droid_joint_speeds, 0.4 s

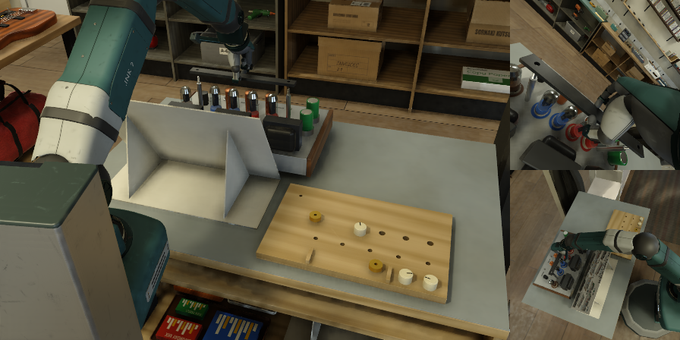R joints 12 44 80 19 1, 740 -125 195, 0 1 -100, 98 -21 0, 10, tips 17 29 106, 18 64 108, 7 45 63. Torso joints 668. Base. Camera -436 -345 767, 80 13 -59, 14 -99 -3

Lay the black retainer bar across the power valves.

[0.00, 0.02, -0.01, -0.01, 0.00, 1.00, 0.000, 0.000, 0.000, 0.000, 0.000, 0.000, 0.000, 0.000, 0.000, 0.000, 0.000, 0.000, 0.000]
